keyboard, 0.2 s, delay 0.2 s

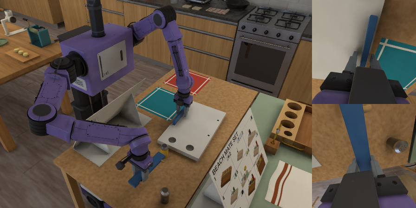R -59 832 595, 0 100 0, 78 0 -63, 39. L 154 877 1049, 0 100 0, -85 0 53, 40. Base. Camera 1724, 0 61 79, 100 0 0

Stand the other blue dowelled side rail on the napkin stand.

R> d1 r3 w2 x10 L> r32 s1
